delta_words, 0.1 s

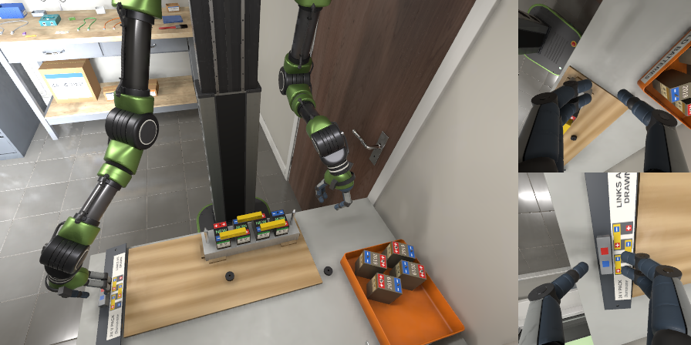R -451 842 284, 20 98 6, 94 -21 26, 46, tips 0 -32 145, 12 31 147, -12 31 147. L 269 707 537, 1 100 0, 74 0 -67, 36, tips 0 27 145, 12 -26 146, -12 -26 147. Base. Camera 901, 3 73 68, 100 -4 0

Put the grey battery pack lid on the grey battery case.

R right 0 tipaway 0 close 1t500502500i500498500m500498500 L near 1 tipaway 0 open 2t500502500i500498500m500498500 B500500500
